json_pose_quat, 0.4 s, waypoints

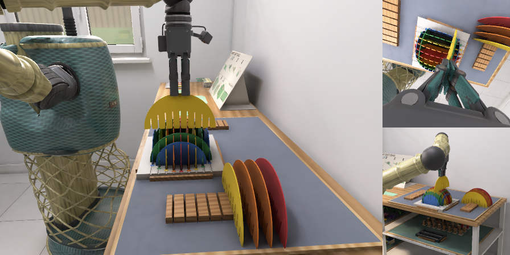R 611 -316 232, 0 0 -100, 30 -96 0, 2. Camera 781 -879 364, -22 90 -38, 97 24 -1
{"arm": {"position": [0.611, -0.316, 0.232], "rotation": [0.001, 0.989, 0.149, -0.003], "gripper": 0.002}}

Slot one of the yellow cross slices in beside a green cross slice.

{"arm": {"position": [0.612, -0.318, 0.185], "rotation": [0.000, 0.989, 0.149, -0.002], "gripper": 0.000}}
